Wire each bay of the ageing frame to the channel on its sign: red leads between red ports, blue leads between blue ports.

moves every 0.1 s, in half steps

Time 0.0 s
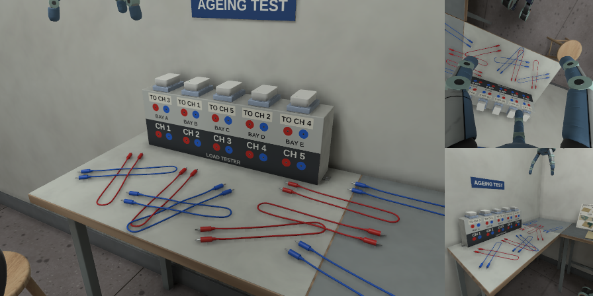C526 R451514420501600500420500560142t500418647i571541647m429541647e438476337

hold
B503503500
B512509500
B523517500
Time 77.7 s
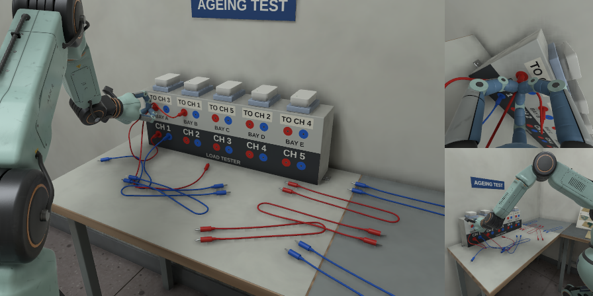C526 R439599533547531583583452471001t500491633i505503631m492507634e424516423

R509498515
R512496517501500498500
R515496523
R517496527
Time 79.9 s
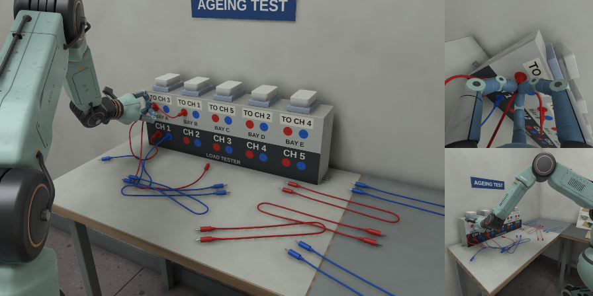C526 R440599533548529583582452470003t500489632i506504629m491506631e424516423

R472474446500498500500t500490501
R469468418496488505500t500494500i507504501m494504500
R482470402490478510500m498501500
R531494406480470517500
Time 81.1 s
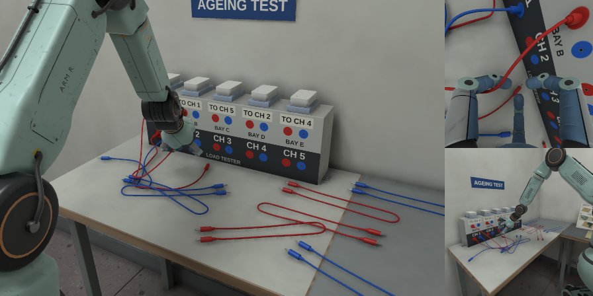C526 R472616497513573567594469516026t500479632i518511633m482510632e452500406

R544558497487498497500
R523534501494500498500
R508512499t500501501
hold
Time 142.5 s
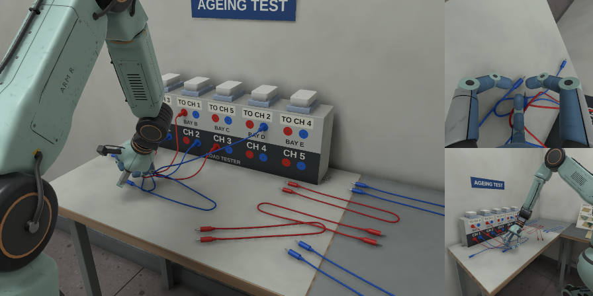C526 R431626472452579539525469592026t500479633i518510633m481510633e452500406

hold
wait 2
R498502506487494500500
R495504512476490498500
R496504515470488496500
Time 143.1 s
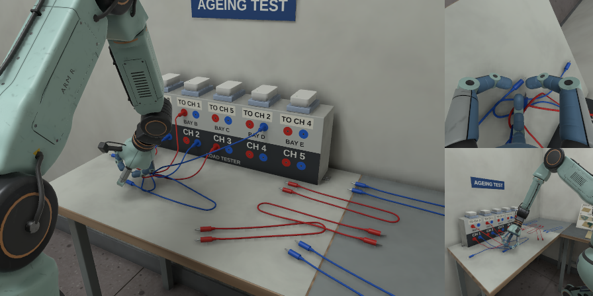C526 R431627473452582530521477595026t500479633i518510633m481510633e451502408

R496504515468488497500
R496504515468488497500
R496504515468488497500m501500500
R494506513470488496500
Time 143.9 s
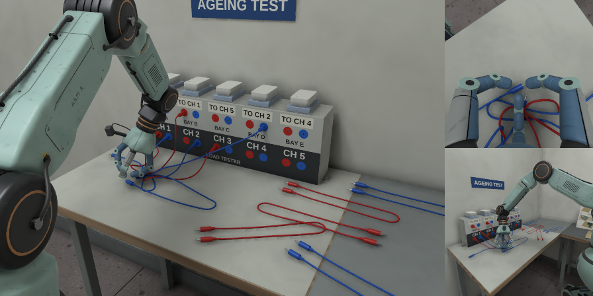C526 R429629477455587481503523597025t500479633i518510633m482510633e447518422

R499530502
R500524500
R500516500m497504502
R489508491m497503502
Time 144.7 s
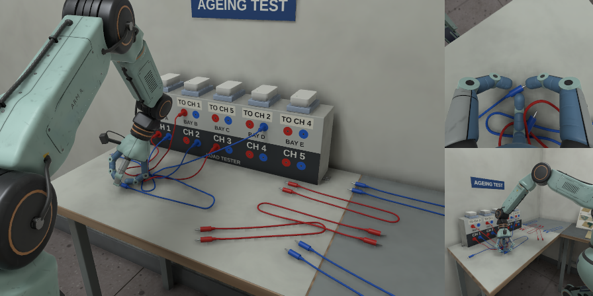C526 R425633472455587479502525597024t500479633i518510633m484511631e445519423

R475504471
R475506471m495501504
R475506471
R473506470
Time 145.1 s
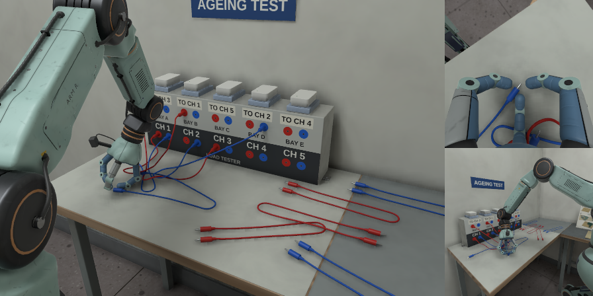C526 R420633467456587479502524597027t500479633i518510633m481513634e443515421

R475508471m496499502
R484508479m497498501
R493504489
R497486495m497497501
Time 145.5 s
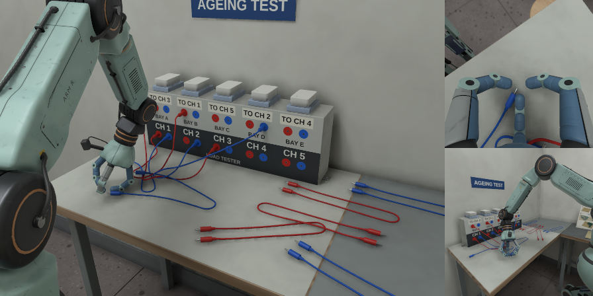C526 R417633464456587479502524597027t500479633i518510633m481513634e442512419

R497470497m497497500
R498472499m501499499
Rm503500498
hold
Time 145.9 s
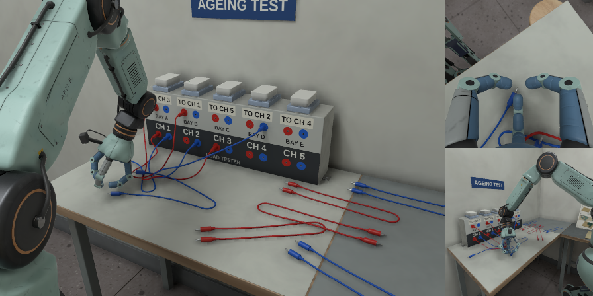C526 R416628463455587478502525597027t500479633i518510633m480510634e442510418

hold
R500500500503500500500
R508500499513498503500
R515498497523496506500
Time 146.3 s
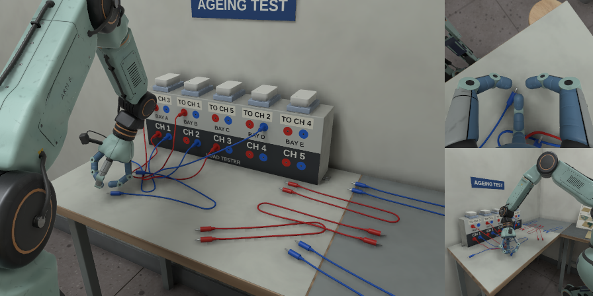C526 R417628463454587482501521598026t500479633i518510633m481510633e443509417

R518498497529496509500
R518500497529494509500
R518500497529494509500
R518500497529494509500
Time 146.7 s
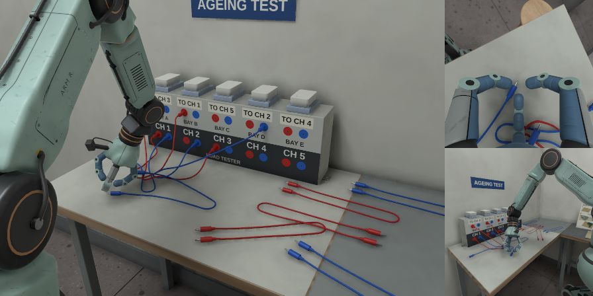C526 R420628463450586497497502600026t500479633i518510633m481510633e446504412

R518498497529496509500
R519500495529496509500
R519500495530494507500
R515500497528494507500
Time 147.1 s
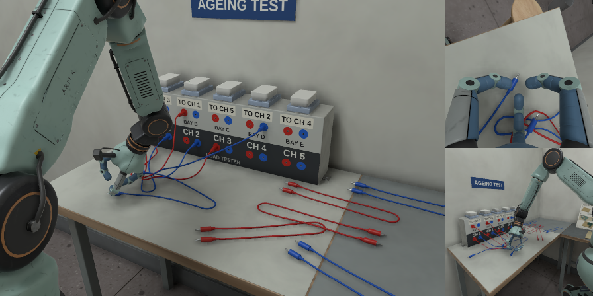C526 R425628463444581516493477597026t500479633i518510633m481510633e451502409

R510500498517496504500
hold
hold
hold
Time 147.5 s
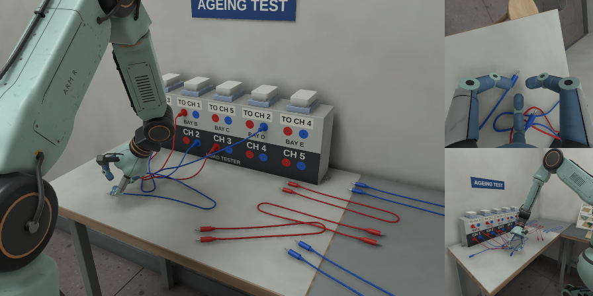C526 R426628463442579521492469595026t500479633i518510633m481510633e452502408

hold
R502512504500490500500t500501499i497499499m502499499
R503522505500478500500t500505497i492496495m508496495
R505526507500474500500t500502499i497498498m503498498
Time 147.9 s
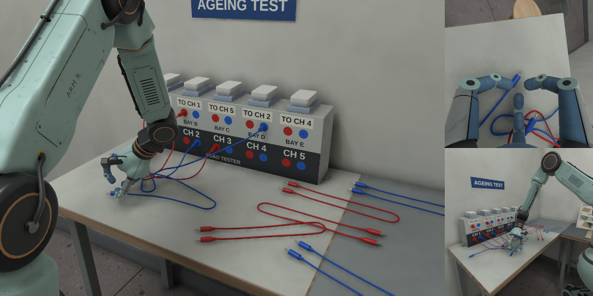C526 R426631463440579515482469593018t500482631i514508630m485508630e453505411

R503526505498474499500t500506498i493496496m508496496
R502526504498484499500t500500501i500500501m500500501
R502526501t500504499i495497498m505497498
R500518500t500497502i505503503m496503503
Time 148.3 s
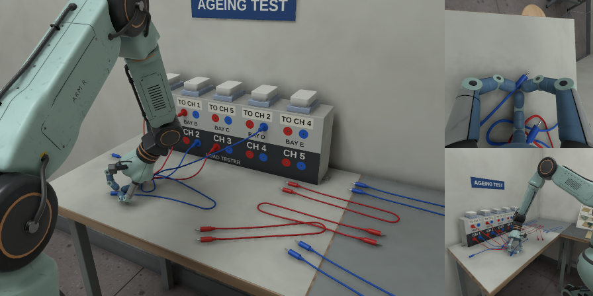C526 R427635463439579508473470592010t500486630i511506629m489507629e454511415

Rt500496503m495502503
Rt500494504i505503503m493503504
Rt500502504i497499502m499499504
Rt500503503i497498501m500499503
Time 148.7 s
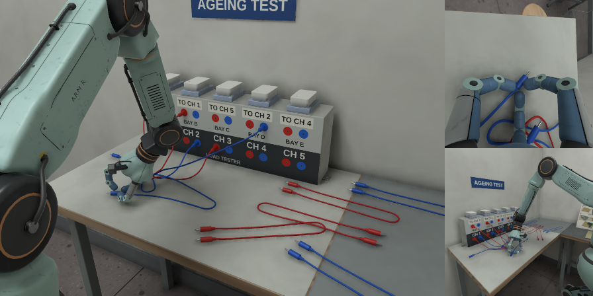C526 R427635463440580508473471592013t500486632i514508633m489508632e454511415

Rt500504502i496498500m501498502
Rt500505500i495497499m503496500
R497512503t500505500
Rt500502500i500499500m503496500
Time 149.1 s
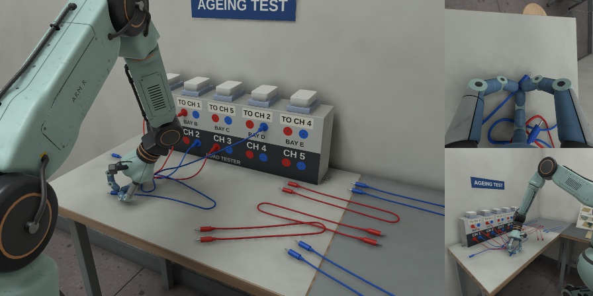C526 R427635463440580508473470592006t500490633i511506632m491508633e454511415

Rt500503498i496498498m502496498
Rt500504497i495497497m504495496
hold
Ri495497498m504495496
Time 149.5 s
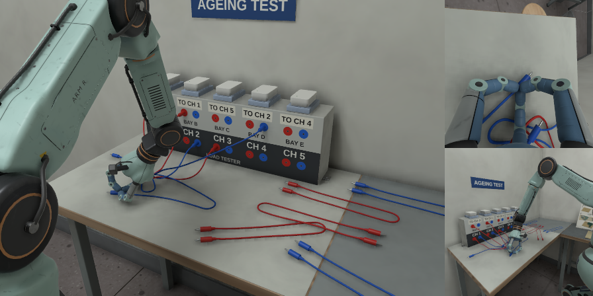C526 R427635463440579508473470592004t500491632i509505630m492508633e454511415

hold
Rt500504497i496498499m505494495
hold
Rt500505497i496497498m506493495
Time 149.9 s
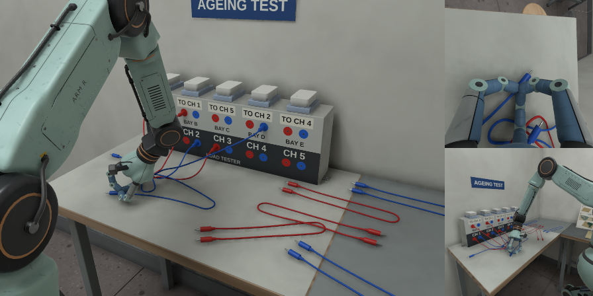C526 R427636463440579508473470592001t500492632i506504629m493507632e454511415

hold
Rt500506496i495497497m507493493
Rt500507496i494496496m508492493
hold
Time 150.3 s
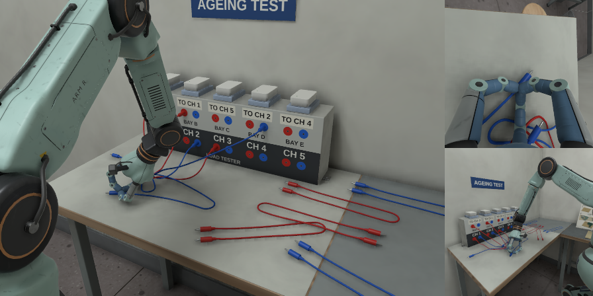C526 R427636463440579508473470592001t500492632i506504629m493507632e454511415

Rt500508495i493496495m509491492
R496508502i492495495m510491491
R496494502t500509494i491495494m511491490
R496476502502502504500
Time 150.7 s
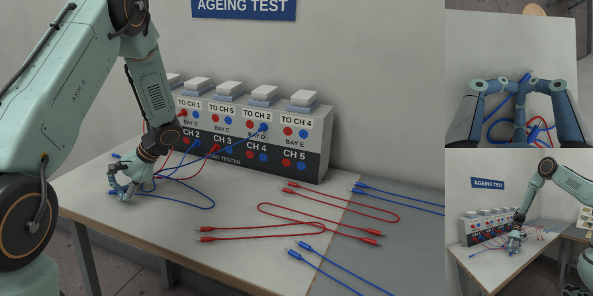C526 R427634464440579508473470592001t500492632i506504630m493507632e454510415

R502452501505512507500t500510493i490494493m512490489
R510436500509526508500t500508494i492495494m510491491
R523434504514548511500
R538436511518566512500
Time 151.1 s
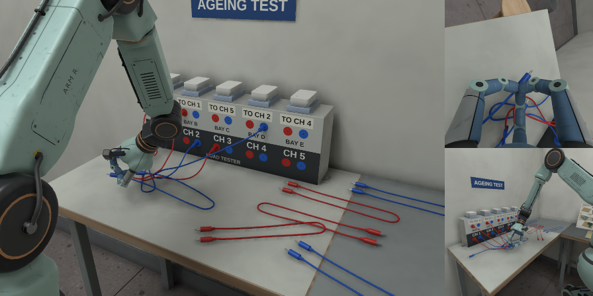C526 R430621465440573531501461592001t500492632i506503630m493507633e454501406

R553444518519574508500
R563450524519576502500t500509494m511491490
R569456526517574498500t500510493i490494492m512490488
R572460529514572496500t500512492i489493491m514489487
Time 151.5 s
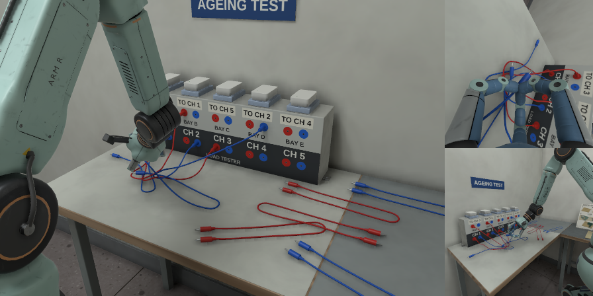C526 R445610471468566568548450572001t500492632i506504630m493507633e453491394

R574464530509568492500t500512491i488493490m514489486
R576468534506566492500
R577474535504564495500t500512491
R577478538501564498500
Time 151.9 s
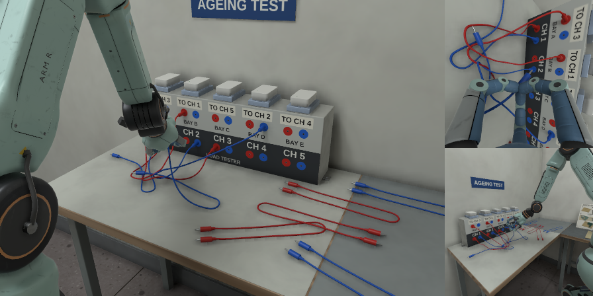C526 R463604478506564577574445540001t500492632i506504630m493507633e449487390

R577484538499564504500
R579490539500562510500
R576500540499560517500
R575512541499560523500
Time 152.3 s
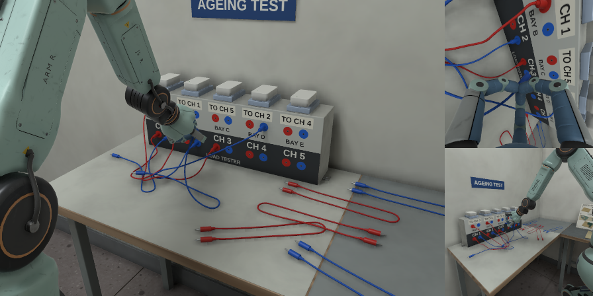C526 R481603486533567566589454503001t500492632i506504630m493507633e448489394

R566534539499552523500
R557552534501540521500
R547560528500522513500
R539560522
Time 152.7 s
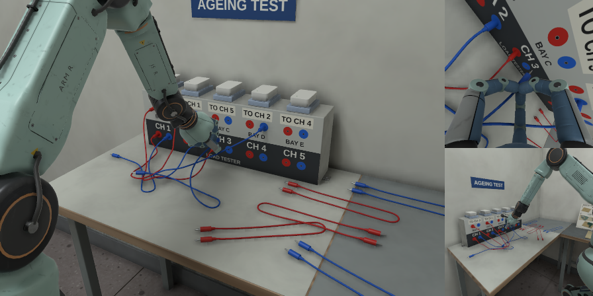C526 R493614492539572557592465481001t500492632i506504630m493507633e452498404

R528552516
R520538511t500511493i490494492m513489488
R511522506t500509494i492495494m510491490
hold
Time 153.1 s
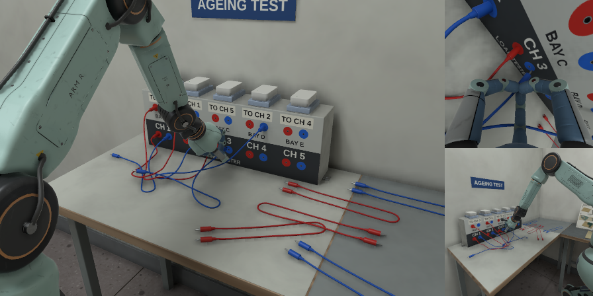C526 R497621494539572557592465481001t500492633i506504630m493507633e456505409

hold
hold
hold
R500500500
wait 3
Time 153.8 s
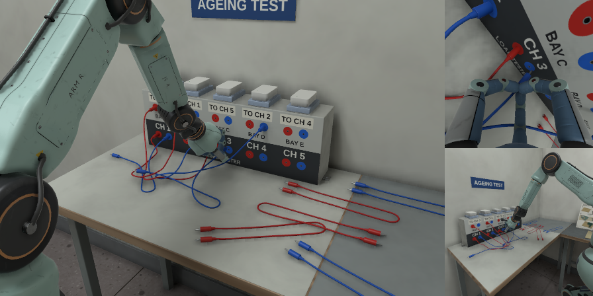C526 R497621494539572557592465481001t500492633i506504630m493507633e456505409

R495504506499500502500
R491508511497502503500
R497510510
R505510507
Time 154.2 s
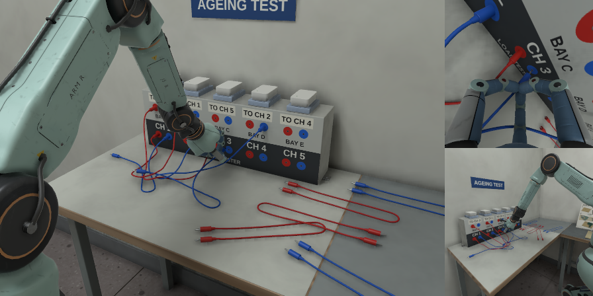C526 R496623496539573556592466481001t500492633i506504630m493507633e456506411

R510512503
R510510503
R509506508
R507500511
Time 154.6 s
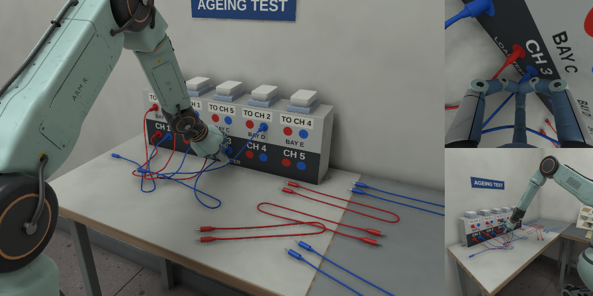C526 R498624497539573556592466481001t500492633i506504630m493507633e457508412

hold
Rt500510493i491494493m511490489
Rt500511492i490493491m513489488
Rt500512491i488493490m514489486
Ri487492490m515488486
hold
R503500503501500498500t500514489i485491487m517487483
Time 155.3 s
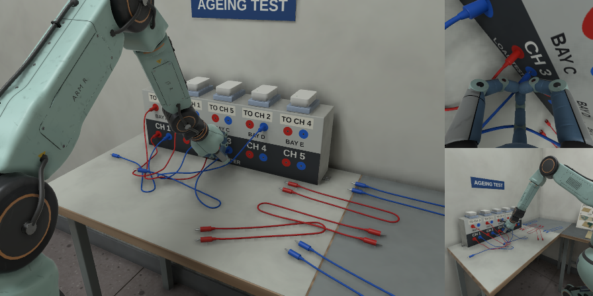C526 R498624497539573556592466481000t500492633i506504631m493507633e457509412

R506502502512498492500t500516488i484490485m519486481
R506502505523496485500t500516487i483490484m519486480
R504500508530494483500
R504498508531494481500
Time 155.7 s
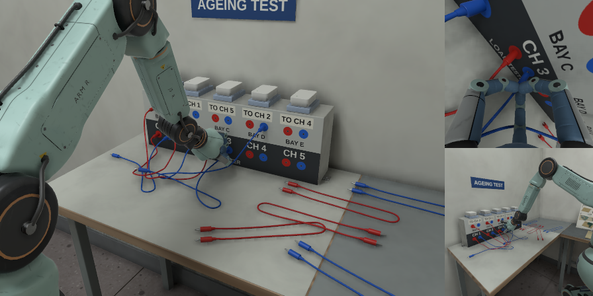C526 R499624497543564564590462479000t500492633i506504631m493507633e458511414

R504498508532494480500
R505500509532494480500
R507500511532494480500
R508500512530494483500
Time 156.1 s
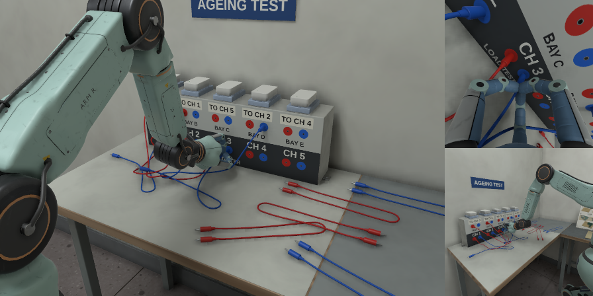C526 R499623498547539579584454473001t500492632i505504631m493508633e460518418

R510500516520496488500
R512498520
R514496524
R515496526
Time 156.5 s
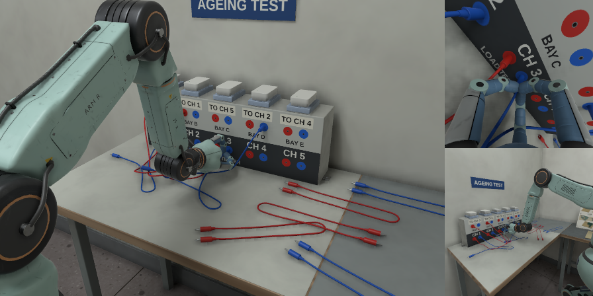C526 R499624499547531583583452471001t500492632i505504630m492508633e461522420

R517496530
R519494531
hold
R517494527
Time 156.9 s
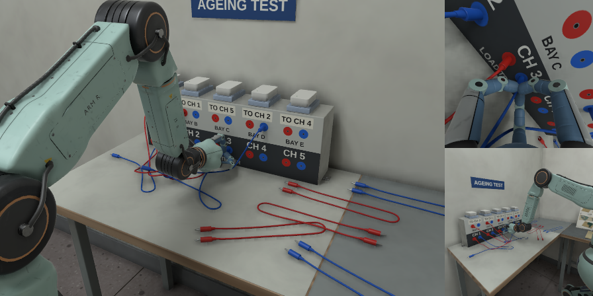C526 R500624500547531583583452471001t500491632i505503629m491507632e461523420

hold
hold
R508494509
R501494496
R499496494
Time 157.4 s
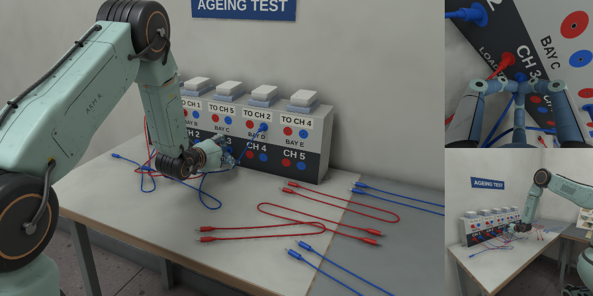C526 R499623500547530583583452470001t500491633i505503631m491506633e461522420

hold
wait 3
R501498498t500515488i486491486m519488482
R500500500t500506493i496497493m509493490
Rt500495498i507504500m497500497
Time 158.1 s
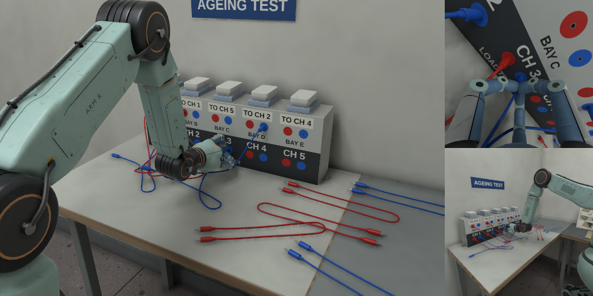C526 R499623499547530583583452470001t500491633i505503631m491507634e461522420

R498494496t500495499i507504502m496500499
R490472481t500487501i513507503m489505500
R481450466498500499500t500487501m488506501
R473428454488496495500t500492501m490506501
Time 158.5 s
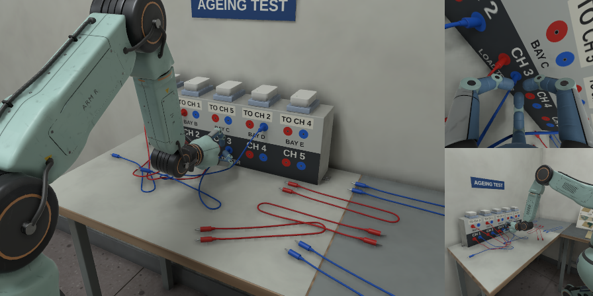C526 R497618496547530583582452470022t500480633i515509632m483510632e460516417

R461416447473490488500t500499500m497502500
R445426447454476480500m501499500
R431444451438464475500
R424462458434452474500t500501500m502499500
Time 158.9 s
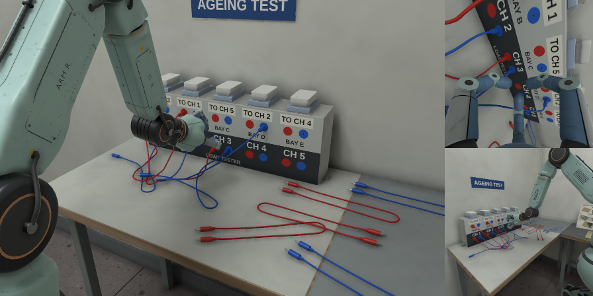C526 R488604486541545579578438494027t500478633i518510632m480511632e451494399

R420474462437446476500
R426484467444444483500
R432490475452446489500
R438496480457446493500
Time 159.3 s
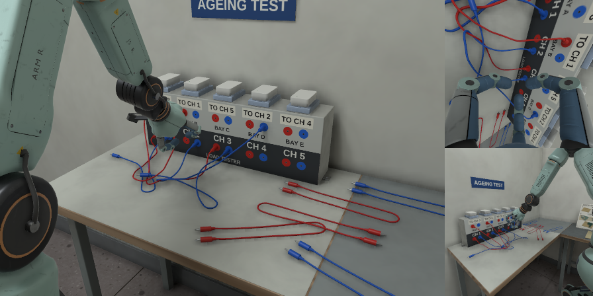C526 R470599477520574564556438555026t500479633i518510632m481511632e445484385

R433500481457438496500
R434504482460434498500
R432508485462428505500
R435516491465426510500
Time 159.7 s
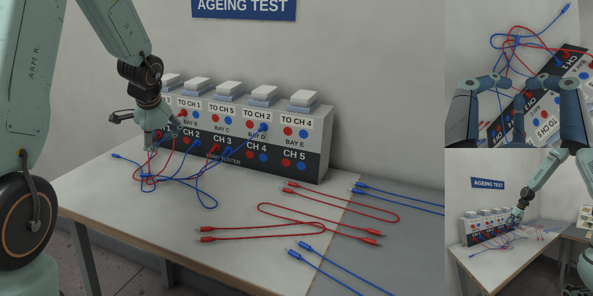C526 R455601472496590543519459589026t500479633i518510632m481511632e444483385

R441524496469424516500
R449532499472426521500
R461536507478434523500
R474542512484448523500
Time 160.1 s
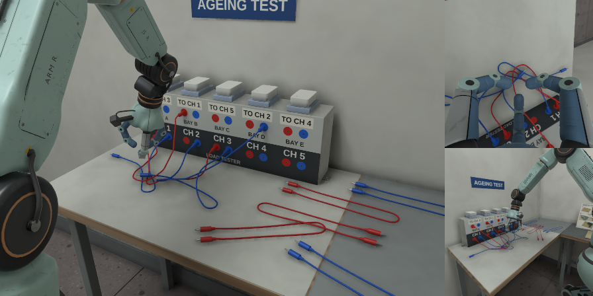C526 R444606471471594517478476595026t500479633i518510632m481511632e448492398

R488548518490464518500
R496542520495480512500
R500524513498492506500
R500506503
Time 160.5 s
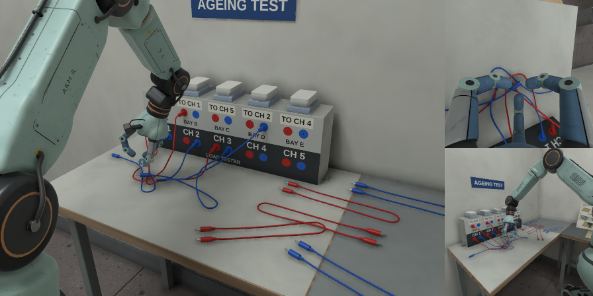C526 R441615474457590502459479589026t500479633i518510632m481511632e451502409

hold
hold
hold
hold
hold
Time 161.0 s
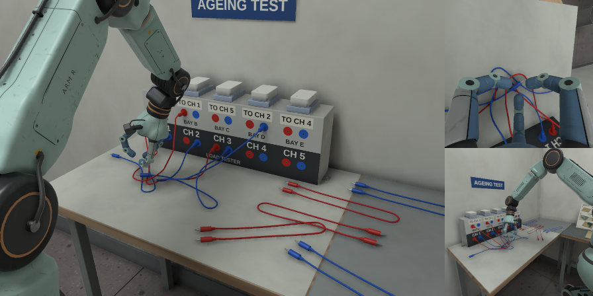C526 R441615474457590502459479589026t500479633i518510632m481511632e451502408

R495520509
R491540521
R488546527501502498500
R487548525
